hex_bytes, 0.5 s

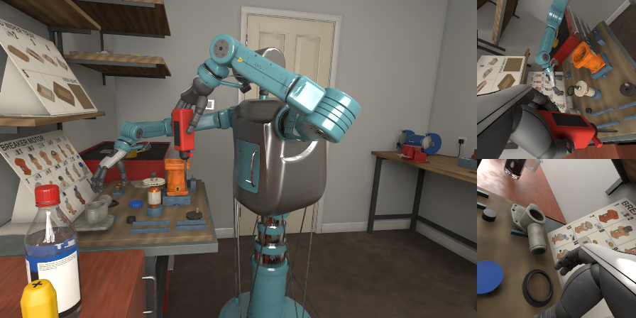R -453 310 1001, 0 100 0, -55 0 -84, 81, tips 15 -1 124, 21 95 125, 4 94 125. L -141 66 745, -28 93 -23, 66 1 -75, 36, tips 16 -20 124, 21 -72 125, 4 -72 126. Base. Camera 392, 1 19 98, 100 -3 0

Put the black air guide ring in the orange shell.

81E8D787C8027EE83127880080080080080080080080080078D8F08418177FA879C73800800800800800800800800800800800800
